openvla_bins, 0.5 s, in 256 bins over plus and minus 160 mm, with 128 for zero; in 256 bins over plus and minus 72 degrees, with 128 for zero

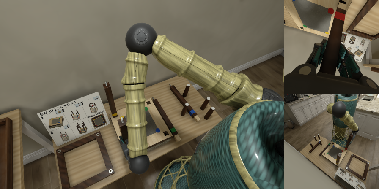R -85 246 850, -31 -14 94, -91 33 -25, 38. Base. Camera 1181, 1 -60 -80

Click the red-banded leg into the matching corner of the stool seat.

128 132 135 128 129 129 63 128 128 128
